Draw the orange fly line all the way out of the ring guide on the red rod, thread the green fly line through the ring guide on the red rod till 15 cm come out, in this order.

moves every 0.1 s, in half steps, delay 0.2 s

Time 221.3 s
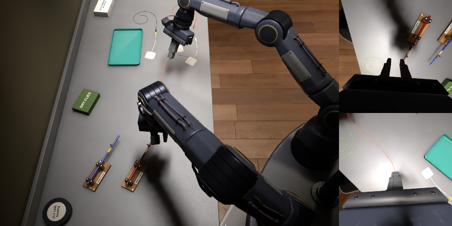C557 R489729465467589468430500572000e572672437 L481726372500600500401500514024e520645307

R476544472501506502500 L526532559500534500500
R472552459501506502500 L527532561500536500500
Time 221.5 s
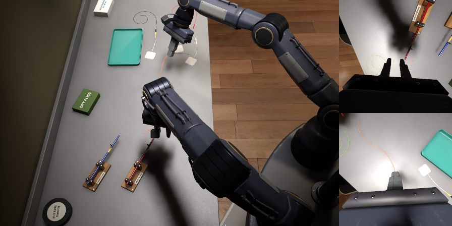C557 R488732468466589469432500574000e571676439 L483730379500600500404500527024e518647311

R472552459500506500500 L525532557500536500500
R472552459498506501500 L527532556502534499500
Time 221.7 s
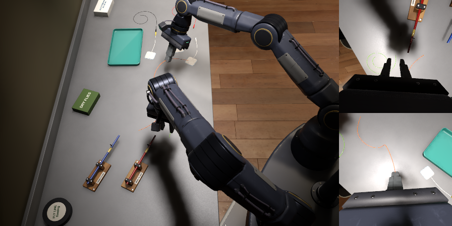C557 R485738464465589469434500575000e570676438 L486734386500600500408500540024e516649316

R475548462499506503530 L524530553503532501500
R485528475 L516518535501520502500
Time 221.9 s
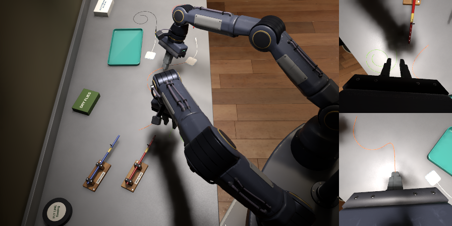C557 R481743460464589470436500577000e568677436 L489737392500600499415501552024e514652322

R497508491
hold
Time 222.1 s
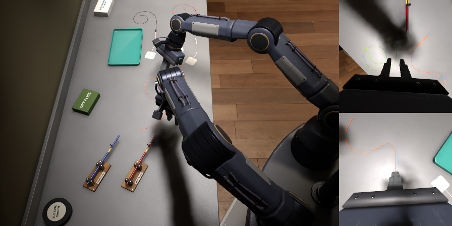C557 R478749456463588470437500578000e567678435 L491741398500600500421500562024e513654326

L501498497502500499500
hold
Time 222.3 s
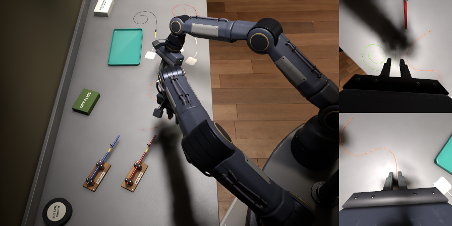C557 R478749456463588470437500578020e566678435 L492741398500600499422500562024e512655328

hold
hold
